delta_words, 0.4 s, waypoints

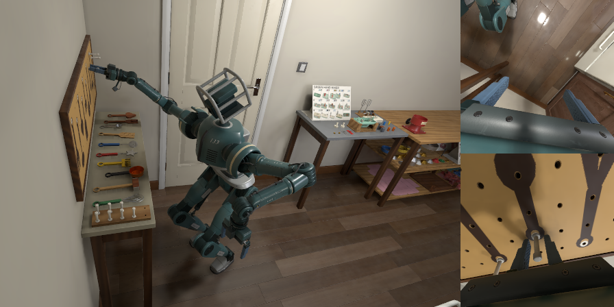R -677 551 1520, -92 -24 -32, 33 1 -94, 28. L 152 903 727, 0 100 0, 65 0 -76, 110. Base. Camera 961, 8 54 84, 99 -15 0

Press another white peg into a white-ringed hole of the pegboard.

R right 29 down 27 away 7 tipaway 0 L right 0 B500500500
